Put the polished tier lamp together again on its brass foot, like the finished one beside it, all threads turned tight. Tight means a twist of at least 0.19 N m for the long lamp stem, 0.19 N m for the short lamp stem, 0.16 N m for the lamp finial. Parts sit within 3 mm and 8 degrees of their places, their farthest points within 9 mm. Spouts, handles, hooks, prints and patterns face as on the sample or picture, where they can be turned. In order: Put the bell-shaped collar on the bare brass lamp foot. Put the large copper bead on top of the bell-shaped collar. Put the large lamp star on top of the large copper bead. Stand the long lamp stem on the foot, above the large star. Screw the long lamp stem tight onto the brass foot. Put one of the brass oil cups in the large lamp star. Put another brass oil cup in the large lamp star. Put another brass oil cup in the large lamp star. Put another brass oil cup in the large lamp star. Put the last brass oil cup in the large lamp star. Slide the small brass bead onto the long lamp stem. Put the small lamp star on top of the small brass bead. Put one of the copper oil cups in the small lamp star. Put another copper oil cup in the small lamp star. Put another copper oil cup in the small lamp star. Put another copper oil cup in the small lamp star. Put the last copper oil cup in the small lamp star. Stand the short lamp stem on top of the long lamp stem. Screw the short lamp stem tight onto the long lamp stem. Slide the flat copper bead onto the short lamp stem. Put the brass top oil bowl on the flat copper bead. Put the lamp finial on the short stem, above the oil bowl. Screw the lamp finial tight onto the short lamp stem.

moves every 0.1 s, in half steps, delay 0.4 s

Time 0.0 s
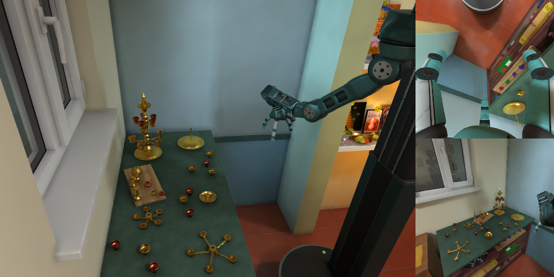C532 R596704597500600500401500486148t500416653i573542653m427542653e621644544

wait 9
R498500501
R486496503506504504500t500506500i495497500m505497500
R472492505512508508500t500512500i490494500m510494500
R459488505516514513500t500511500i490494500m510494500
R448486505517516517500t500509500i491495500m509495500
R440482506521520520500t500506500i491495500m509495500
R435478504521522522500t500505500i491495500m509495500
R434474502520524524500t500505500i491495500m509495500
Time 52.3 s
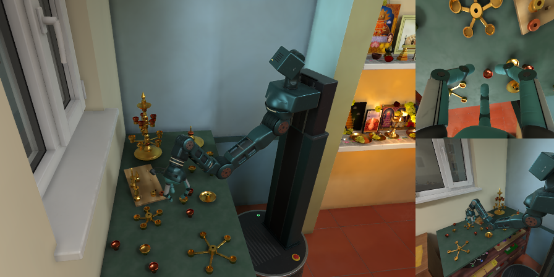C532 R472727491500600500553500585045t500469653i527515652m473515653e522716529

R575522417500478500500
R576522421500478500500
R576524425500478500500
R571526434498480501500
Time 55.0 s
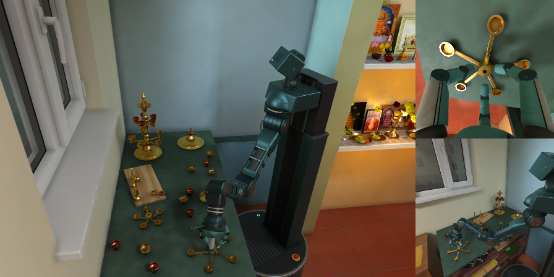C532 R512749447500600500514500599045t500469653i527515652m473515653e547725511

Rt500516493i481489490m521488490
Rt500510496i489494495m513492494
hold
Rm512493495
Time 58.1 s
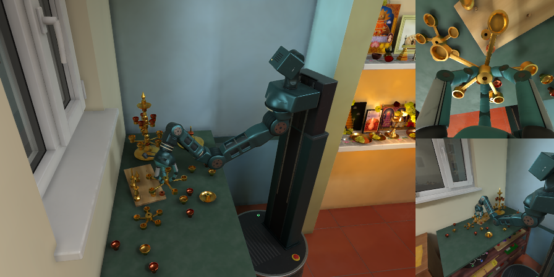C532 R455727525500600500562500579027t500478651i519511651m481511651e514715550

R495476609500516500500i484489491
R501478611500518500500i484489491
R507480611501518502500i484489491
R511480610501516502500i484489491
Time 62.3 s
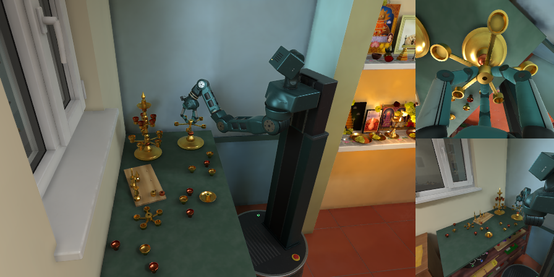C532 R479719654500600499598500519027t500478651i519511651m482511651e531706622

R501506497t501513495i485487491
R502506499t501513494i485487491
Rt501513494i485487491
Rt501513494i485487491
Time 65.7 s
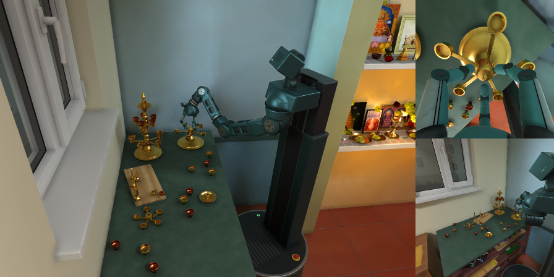C532 R479729653499600500598501518044t500470652i526515652m474515652e533712620

R448482415503480503500t500498501
R445484408501478504500
R445484408501478504500
R447486407501478504500
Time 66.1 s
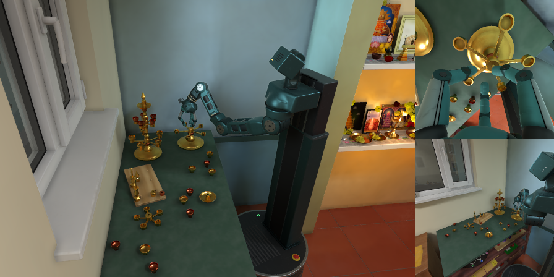C532 R475721647499600500597501522033t500474651i521512651m479512651e529708618

R446486405502478506500
R448488404502480506500
R450488404500480504500
R451488401500478504500
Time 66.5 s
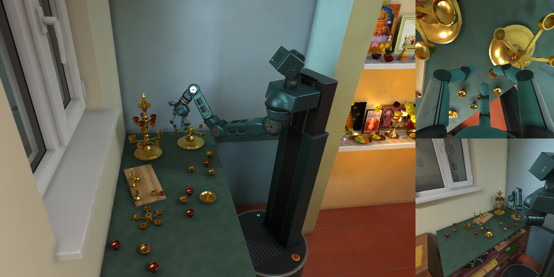C532 R464718629496600502593503537038t500472652i524514652m476514652e521708609

R453488402500478506500
R457492401500480506500
R457492401500480504500
R458490398501480504500
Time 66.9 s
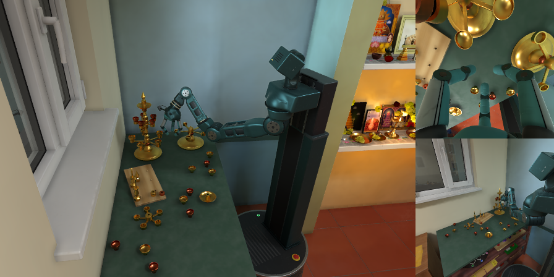C532 R453715609493600502586505550039t500472652i524514652m476514652e514706598

R458490398500480506500
R462492397500480506500
R463492399500480506500
R464492398500482504500
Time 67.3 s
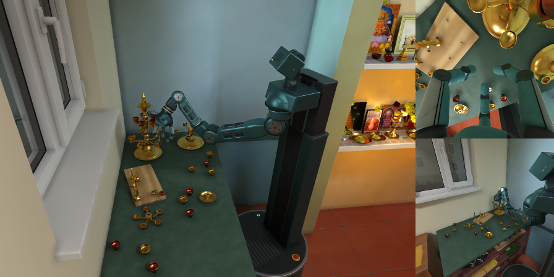C532 R444713588489599501577508563039t500472652i524514652m476514652e509704586

R466492397498482505500
R468494396498482507500
R470494396498482507500
R470496396500482504500
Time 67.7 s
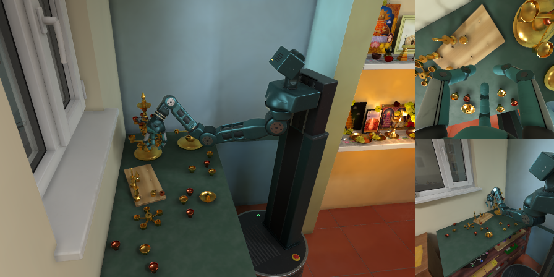C532 R435712566485599500567510574039t500472652i524514652m476514652e505699574

R473496397500484504500
R477498402498486505500
R478502412498486505500
R485508433498490505500
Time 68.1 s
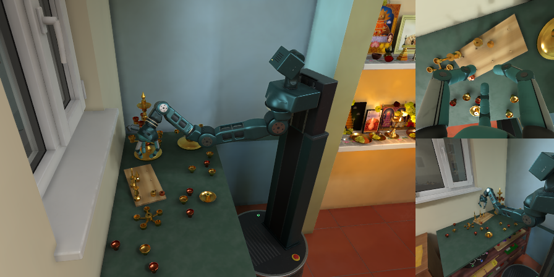C532 R428710544482598497556512582039t500472652i524514652m476514652e503693562

R491516454500494504500
R495522476499496503500
R497522493
R498514501
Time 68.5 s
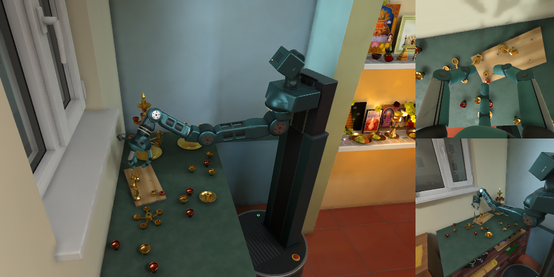C532 R423710524480598495546514587039t500472652i524514652m476514652e502683552

R501506502
hold
hold
hold
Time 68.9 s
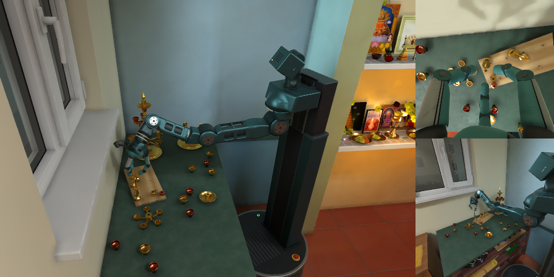C532 R422714517478597494543515589039t500472652i524514652m476514652e503683549

R500512500
R500528500
R500548500
R500562500
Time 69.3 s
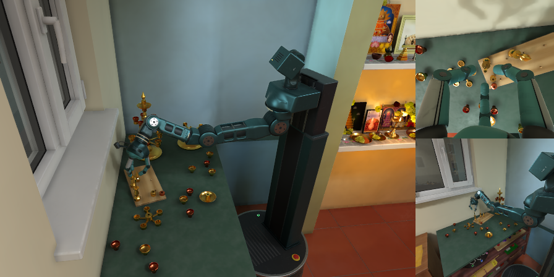C532 R422715517478597493543516589039t500472652i524514652m476514652e503684549

R500576500
R500580500
R500568500
R500550500t500502500i498499500m502499500
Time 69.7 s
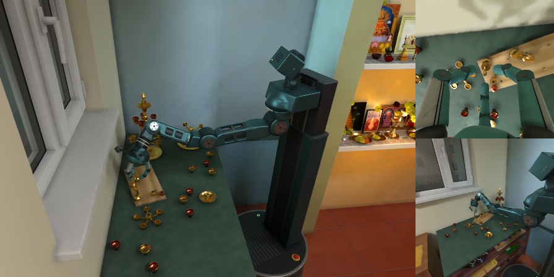C532 R422722517478597493543516589039t500472652i524514652m476514652e504688549

R500536500t500504500i496497500m504498500
R500526500t500504500
R500514500t500504500i496497500m504498500
Rt500504500i495497500m504498500
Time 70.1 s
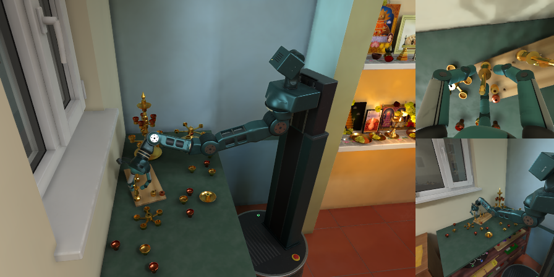C532 R422737517478597493543516589039t500472652i524514652m476514652e505696550

Rt500504500m504498500
Rt500504500i495497500m504497500
Rt500504500i495497500m504497500
Rt500504500i495497500m504497500
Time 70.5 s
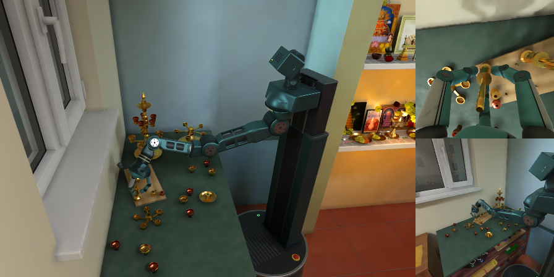C532 R422742517478597493543516589029t500477652i519511653m480511652e506698550

Rt500505500i495497500m505497500
Rt500501500i498499499m501499499
Rt500505497i492496495m507496496
Rt500510495i486492491m513493492
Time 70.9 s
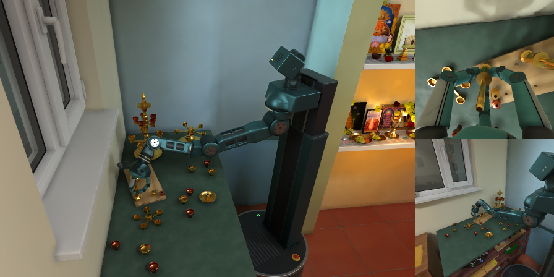C532 R422742517478597493543516589018t500482652i514508653m485509653e506698550

Rt500513493i483490489m517490490
R500500500i484491490
Rt500510495m515491491
Ri484491490
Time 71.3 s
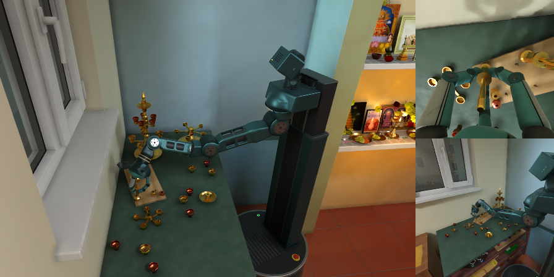C532 R422742517478597493543516589015t500483652i512507652m486508652e506698550

hold
hold
R501488504
R502476510
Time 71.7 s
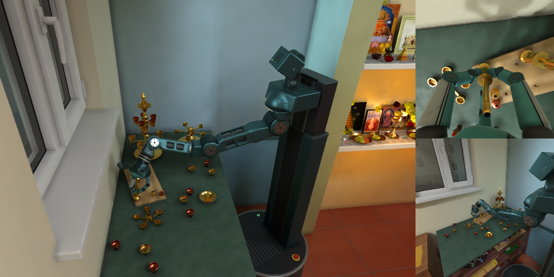C532 R422742517478597493543516589012t500485651i512507652m487507652e506698550

R507466529502500499500
R515464550
R522464573501502497500
R527464586501502497500
R530470593503502497500
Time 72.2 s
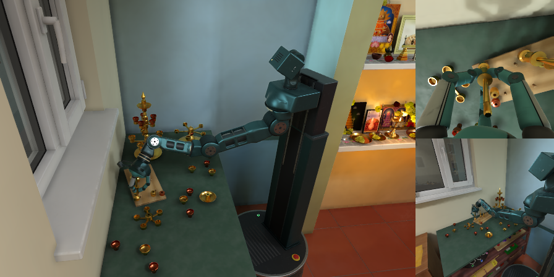C532 R422740518478597493543515589012t500486651i512507652m487507652e506698550

R531474595502502495500
R531478595502504495500
R531480597502504495500t500509496i483491490m516492491
R530484593502504495500
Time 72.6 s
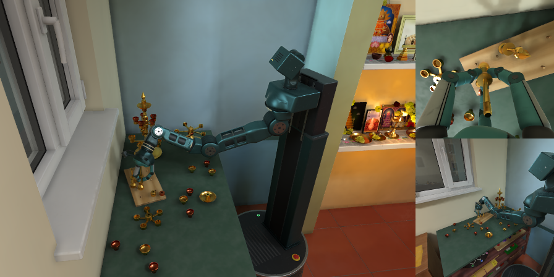C532 R426733532479598495544514589012t500486651i512507652m487507652e507703557

R526486589503504497500i483491490m516492491
R525492574501504497500i483492490m516492491
R521498558501504497500i483492490m516492491
R513504538i483492490m516492491
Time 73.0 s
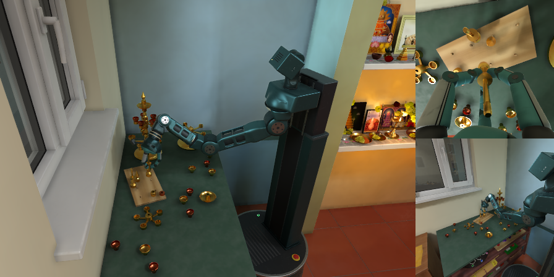C532 R432729552482598497546511588012t500486651i512507652m487507652e508707568

R507506523i483492490m516493491
R504504509i483492490m516493491
Ri483492490m516493491
Ri483492490m516493491
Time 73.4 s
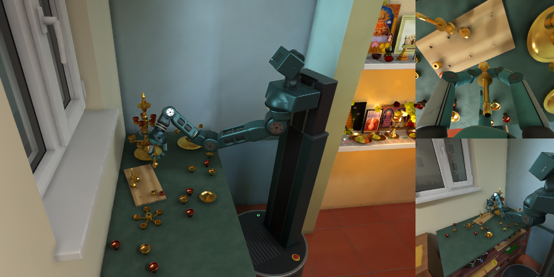C532 R437727568484599498549509587012t500485651i512507652m487507652e510709577

Ri483492490m516493491
Ri483492490m516493491
Ri483492490m517493491
Ri483492489m517493490
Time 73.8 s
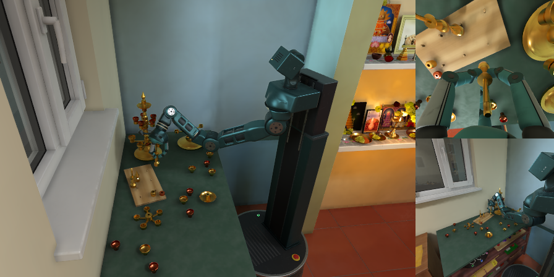C532 R438728571484599499549509587012t500485651i512507652m487507652e510709578

R502494499i483492489m517493490
Ri483492489m517493490
Ri483492490m517493490
Ri483492490m517493490
R501498502t500508496i483492490m517493490
Ri483492490m517493490
Ri483492490m517493490
R502498499i483492490m517493490e502494499
Ri483492490m517493490e504492499
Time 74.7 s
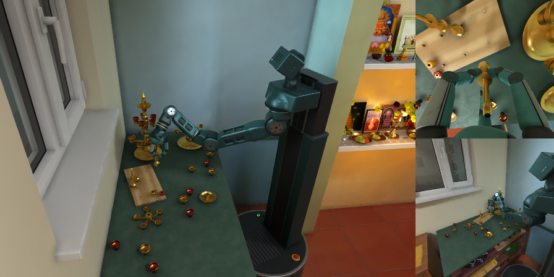C532 R438728571485599499549509587012t500485651i512507652m487507652e510709578

Ri483492490m517493490e504490499
Ri483492489m517493490e506492498
R500500500i483492489m517493490e506488498
Ri483492490m517494490e508486499
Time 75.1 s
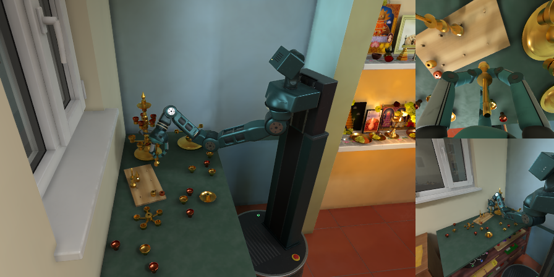C532 R438728571485599499549509586012t500485651i512507652m487507652e510709579

Ri483492490m517494490e508482499
Ri483493490m517494490e510480498
Ri483493490m517494491e510480498
Ri483493490m517494491e510478498
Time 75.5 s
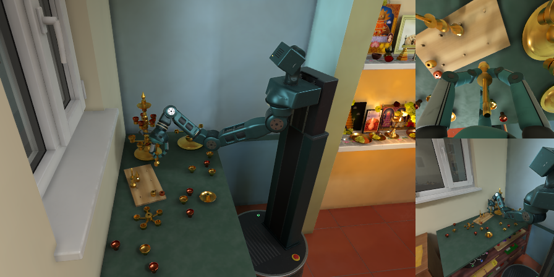C532 R438728571485599499549509587012t500485651i511507652m487507652e512707578

Ri483493489m517494490e510476498
Ri482493489m517494490e510474498
Ri482493489m517494490e510474498
Ri483493490m517494490e510472498
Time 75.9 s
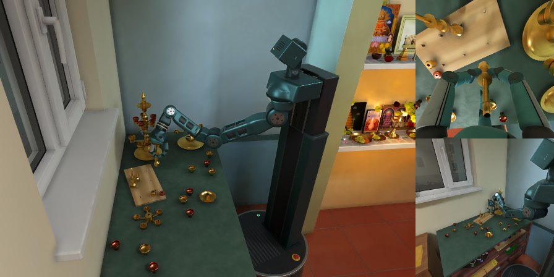C532 R438728571485599499549509587012t500485651i512507652m487507652e514703578

Ri483493490m517494490e510470498
Ri482493490m517494490e510468498
Ri482493490m517494491e510468498
Ri482493490m517494491e508468499
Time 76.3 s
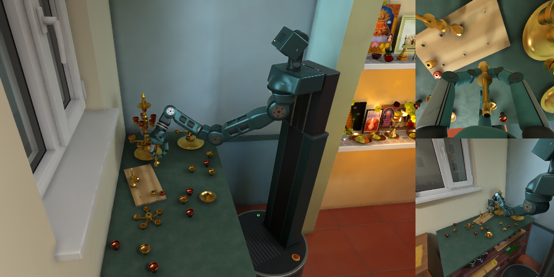C532 R438728571485599499549509587012t500485651i511507652m487507652e516698577

Ri482493489m517494490e508466499
Ri482493489m518494490e508464499
Ri482493489m518494490e506466498
Ri482493490m518494490e504470499
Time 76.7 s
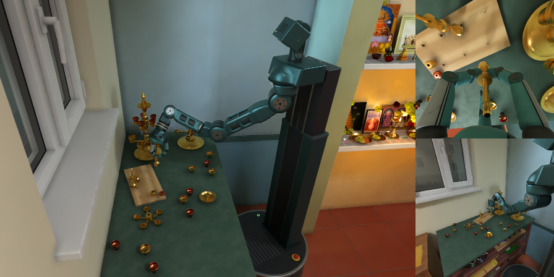C532 R438728571485599499549509587012t500485651i512507652m487507652e518692577

Rt500508497i482493490m518494490e504474499
R500496500i482493490m518494490e502476499
Ri482493490m518494490e502478499
Ri482493489m518494490e502480499
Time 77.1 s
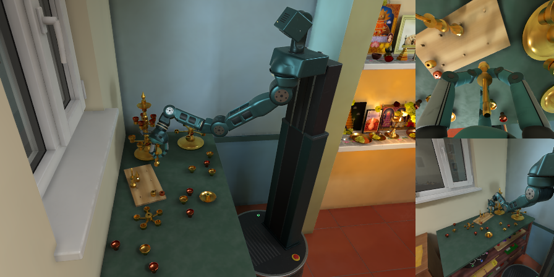C532 R438728571485599499549509586012t500485651i512507652m487507652e520684577

R502496499i482493489m518494490
Ri482493489m518494490e500488500
Ri482493489m518494490
R500494500i482493489m518494490
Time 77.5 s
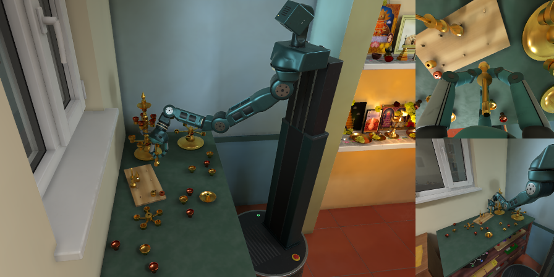C532 R438728571485599499549509587012t500485651i512507652m487507652e521679577

Ri482493489m518494490
Ri482493489m518494490
Ri482493489m518494490
Ri482493489m518494490
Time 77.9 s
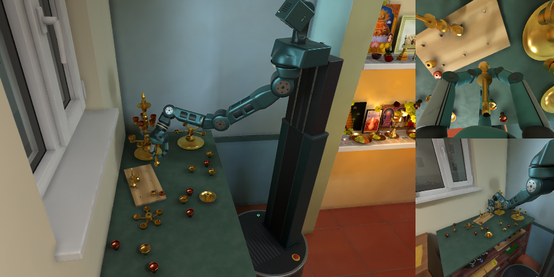C532 R438728571485599499549509587012t500485651i512507652m487507652e521676577

Ri482493489m518494490
R506488510i482493489m518494490
R513476523501500497500i482493489m518494490
R524468546i482493489m518494490
R532464567500500496500i482493489m518494490
R541464583500502496500i482493489m518494490
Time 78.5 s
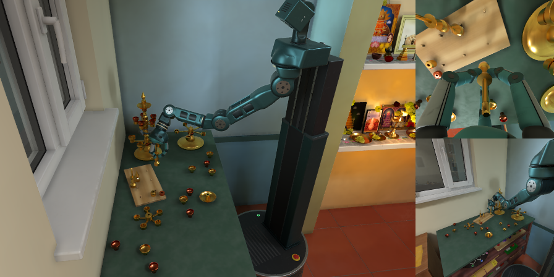C532 R438728571485599499549509587012t500485651i512507652m487507652e521677577

R544464590500502496500i482493489m518494490
R546468591502504495500i482493489m518494490
R546468591502504493500i482493489m518494490
R546468591500504494500i482493489m518494490
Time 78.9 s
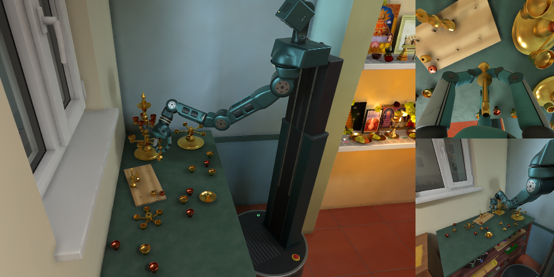C532 R443723580486599499549508587012t500485651i511507652m487507652e523678581

R547470593500504494500i482493489m518495490
R547470593502504495500i482493489m518495490
R547472593502504495500i482493489m518495490
R547474593500506494500i482493489m518495490
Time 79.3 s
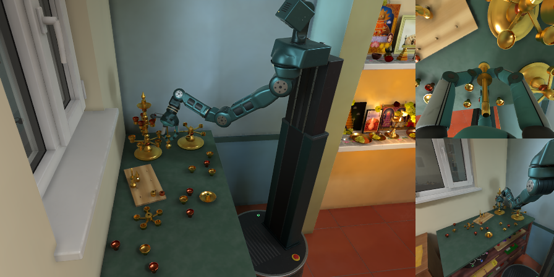C532 R452716599490599500552505585012t500485651i511507652m487507652e526678590

R546474591500506494500i482493489m518495490
R547476593500506494500i482493489m518495490
R547478593i482493489m518495490
R545480588500504496500i482493489m518495490
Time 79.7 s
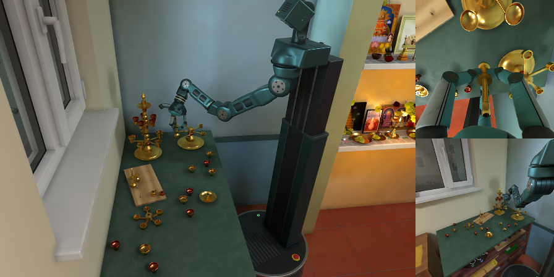C532 R462711619493600501554503584012t500485651i511507652m487507652e529675601

R542484580500504496500i482493489m518495490
R531496563499504496500i482493489m518495490
R521508543i482493489m518495490
R510516520i482493489m518495490
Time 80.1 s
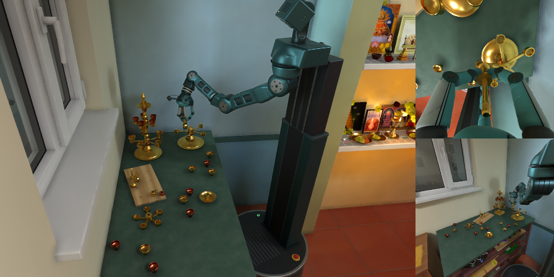C532 R471706639497600500558501582012t500485651i511507652m487507652e531669612

R504520505502500499500i482493489m518495490
R501514497i481493489m518495490
Ri481493489m518495490
R500498500i481493489m518495490
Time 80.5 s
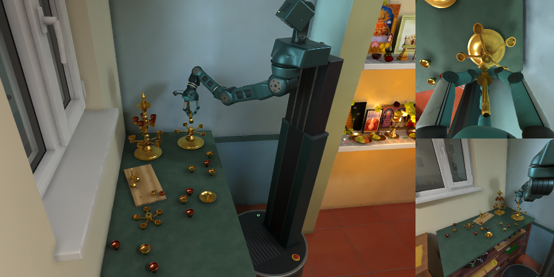C532 R478706653500600499560501580012t500485651i511507652m487507652e534662621

Ri481493489m518495490
Ri481493489m518495490
Ri481493489m518495490
Ri481493489m518495490
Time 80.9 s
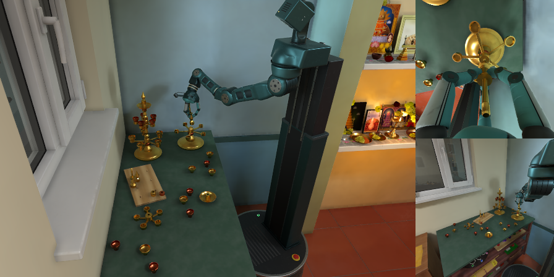C532 R479709653500600500560500580012t500485651i511507652m487507652e534663621

Ri481493489m518495490
Ri481493489m518495490
R502500499501500504500i481493489m518495490
R502502499503500507500i481493489m518495490
R504506499503500514500i481493489m518495490
R504506499505500517500i481493489m519495490
R506508498504500516500i481493489m519495490
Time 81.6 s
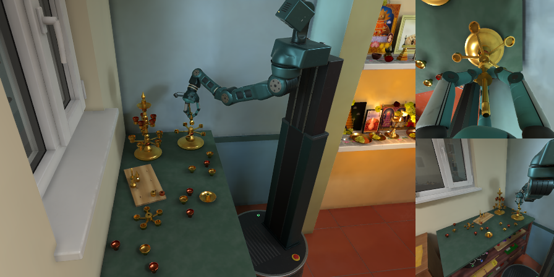C532 R479709654500600500560500580012t500485651i511507652m487507652e534663621

R504504499502500512500t500507497i481493489m519495490
R502504499i481493489m519495490
R499506498501500502500i481493489m519495490
R499508498i481493489m518495490
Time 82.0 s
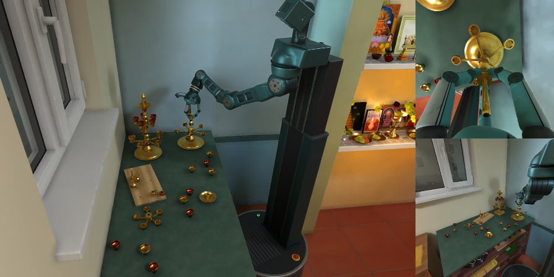C532 R479710654491600503560503580012t500485651i511507652m487507652e538669619

R502508499i481493489m518495490
R502506499i481493489m519495490
R502506499i481493489m519495490
R500504500i481493489m519495490
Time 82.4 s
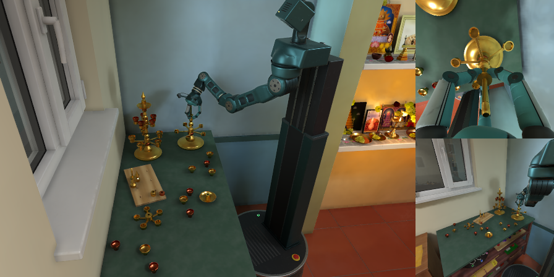C532 R479712653486599504559505580012t500485651i511507652m487507652e540672618

Ri481493489m518495490
Ri481493489m518495490
Ri481493489m518495490
Ri481493489m518495490
